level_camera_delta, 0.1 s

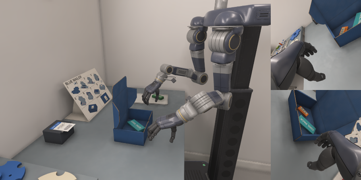R 97 476 1057, -7 99 10, -83 -1 -56, 61, tips 15 9 125, 21 84 125, 4 85 125, -13 86 122, -27 86 110. L 103 461 640, -17 98 3, 97 18 -18, 72, tips 15 -3 125, 21 -90 126, 4 -91 125, -13 -92 121, -27 -93 108. Base. Camera 1388, -1 35 94, 100 3 0

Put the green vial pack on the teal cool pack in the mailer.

R516501550500500500501t500500500i500500500m500500500r500500500l499501499 L500500500500500500499t500501500i500500500m500500500r500500500l500500500 B500500500
